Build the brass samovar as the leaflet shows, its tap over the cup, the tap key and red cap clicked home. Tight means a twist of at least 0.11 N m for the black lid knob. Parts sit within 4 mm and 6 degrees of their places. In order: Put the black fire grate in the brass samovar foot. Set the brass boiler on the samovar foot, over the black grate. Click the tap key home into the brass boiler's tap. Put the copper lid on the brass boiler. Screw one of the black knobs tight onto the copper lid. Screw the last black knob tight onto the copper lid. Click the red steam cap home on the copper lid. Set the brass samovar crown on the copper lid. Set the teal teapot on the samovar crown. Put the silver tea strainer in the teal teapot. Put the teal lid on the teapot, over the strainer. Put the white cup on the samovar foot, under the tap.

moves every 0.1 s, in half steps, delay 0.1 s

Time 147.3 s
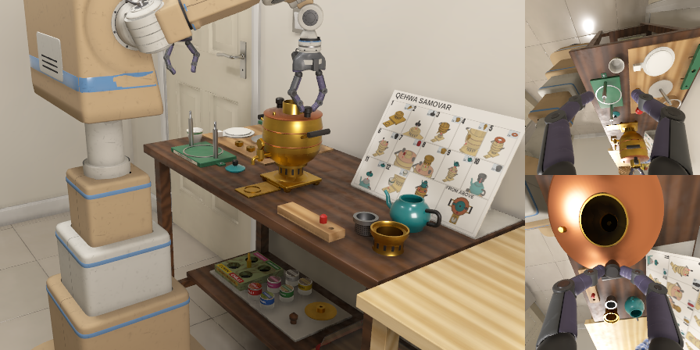C520 R533593643500600500598500521019t500482646i500517646e508511596 L434591767513597478588499547056t500537646i500464647e373512765

hold
hold
hold
Rt500506498i500491497
R497494497501492499500t500499500i500499500
R497490497503452500500t500498500i500502500
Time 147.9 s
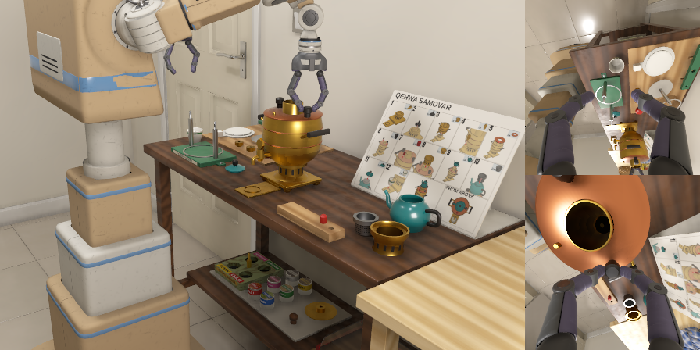C520 R533593643500600500599500511020t500481646i500518646e507510596 L434591767513597478588499547056t500537646i500464647e373512765

R497486497501410501500t500496500i500504500
R497486497500384500500
R499490499500382500500e488478513
R497494497500380500500i500502500e488478513
R498496496500378500500t500499500i500502500
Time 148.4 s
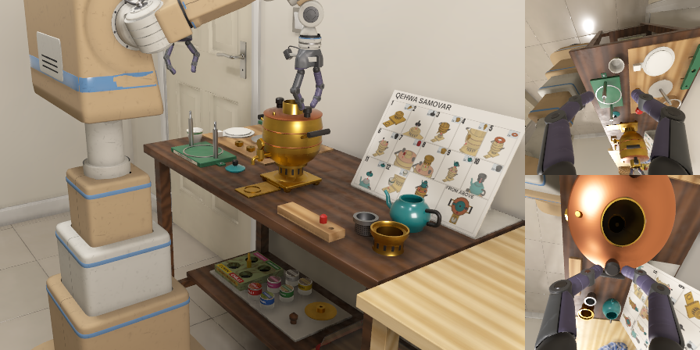C520 R532591643500600501566500575028t500477646i500521647e506507596 L434591767513597478588499547056t500537646i500464647e373512765

R497498497501378499500
R500498497501380499500e499502507
R500496497499380499500
R498498496499378499500e500506508
R497496497500378500500e503508505
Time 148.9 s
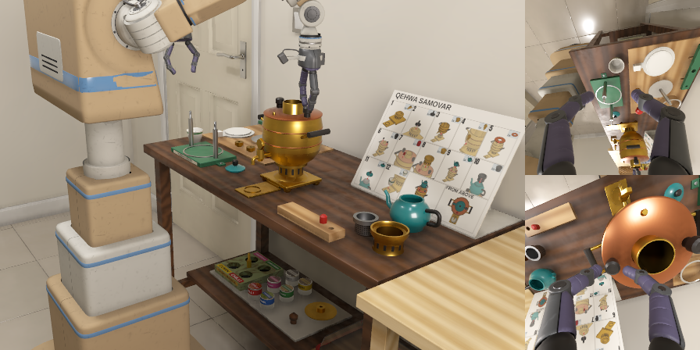C520 R533590643500600500455500589030t500476646i500523647e504503597 L434591767513597478588499547056t500537646i500464647e373512765

R497498497500378500500
R499498499500380500500e499502507
R497498497500380500500e500506506
R497498497501380499500
R498498496501378499500e500504508
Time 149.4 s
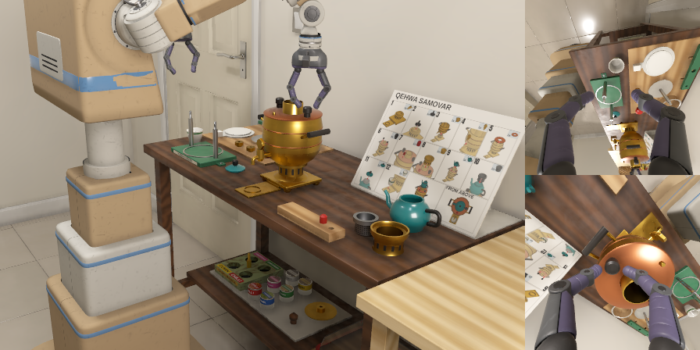C520 R532590643500600500400500502030t500476646i500523647e504504597 L434591767513597478588499547056t500537646i500464647e373512765

R498498496499378499500
R498498496499380499500e500506508
R499496499501382499500e503508505
R499498499500378500500
R500498497500380500500e499502507
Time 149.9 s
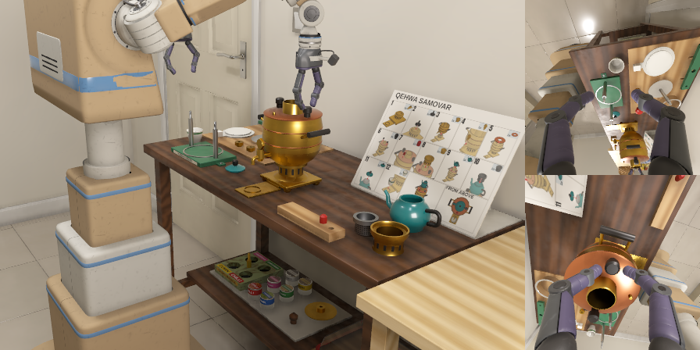C520 R532590643500600500443500418031t500476646i500523647e505504597 L434591767513597478588499547056t500537646i500464647e373512765

R497498497500380500500e502506504
R497498497500380500500e502508504
R497498497501378499500
R498498496501380499500e500502506
R498498496500380500500
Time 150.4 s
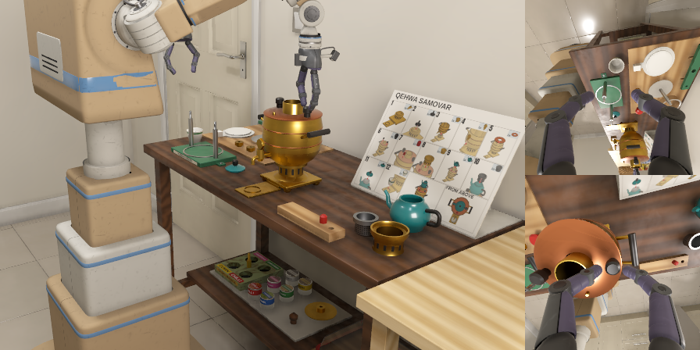C520 R533591643500600501555500416031t500476646i500523647e504504597 L434591767513597478588499547056t500537646i500464647e373512765

R499504499500380500500
R499506499500386500500
R497508497500426500500
R498506496
R498504496501496499500
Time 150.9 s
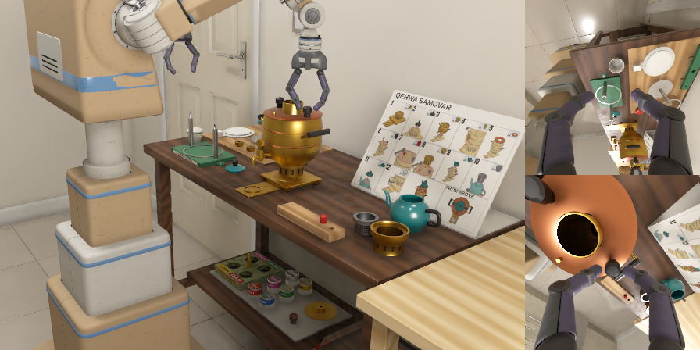C520 R532592643500600500599500487031t500476646i500523647e503502598 L434591767513597478588499547056t500537646i500464647e373512765

hold
R499498499500500500500
hold
hold
hold
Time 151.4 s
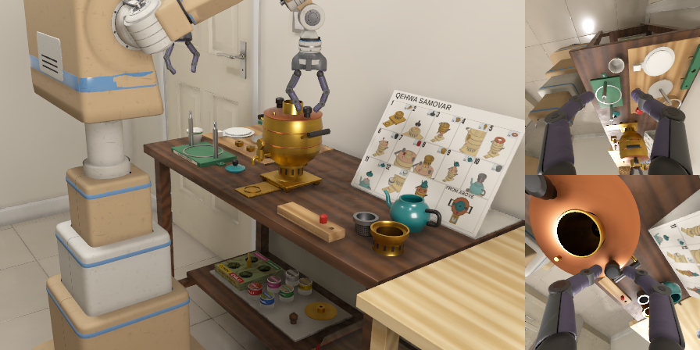C520 R533593643500600500599500487031t500476646i500523647e503502598 L434591767513597478588499547056t500537646i500464647e373512765

Rt500505500i500495500
hold
Ri500495500
Rt500499500i500495500
R498498496t500502500i500496499
Rt500507498i500490497
Rt500510497i500488495
hold
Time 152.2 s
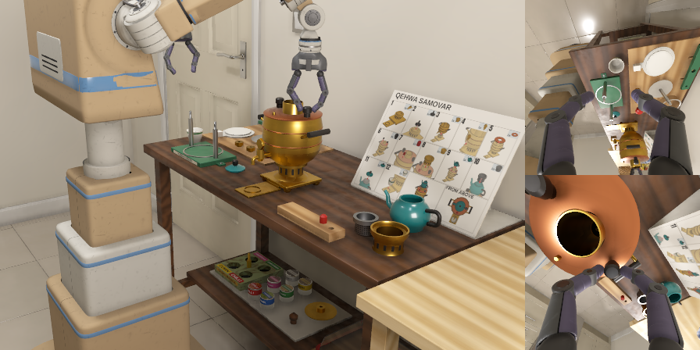C520 R533593643500600500599500487020t500481646i500518647e503502598 L434591767513597478588499547056t500537646i500464647e373512765

R497498497500524500500t500510497i500487495
R497498497500568500500
R500498497500600500500i500486495
R500498497500612500500t500511496i500485494
R499498499500612500500t500512496i500483494
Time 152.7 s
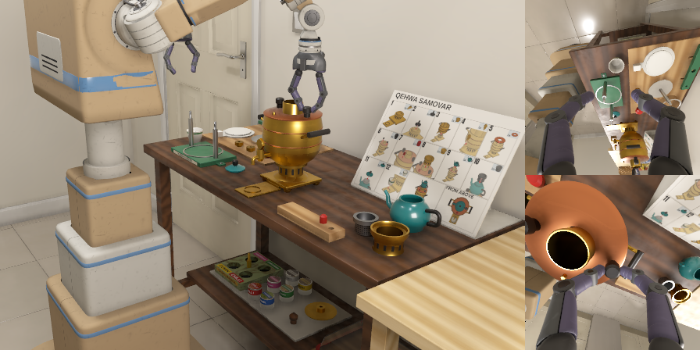C520 R533593643500600500580500440020t500481646i500518646e505504597 L434591767513597478588499547056t500537646i500464647e373512765

R499498499500612500500t500513495i500482493
R499498499500612500500
R497498497500614500500e504514504
R497498497500612500500
R497498497500612500500e499502504
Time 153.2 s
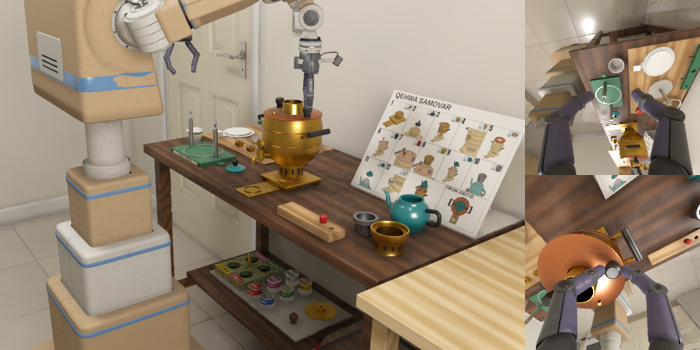C520 R533593643500600500483500401019t500482646i500518647e507509596 L434591767513597478588499547056t500537646i500464647e373512765

R499498499500614500500e498500506
R499496499500614500500e498500509
R499498499500614500500e499504507
R499498499500612500500e499502507
R499498499500612500500e498500509
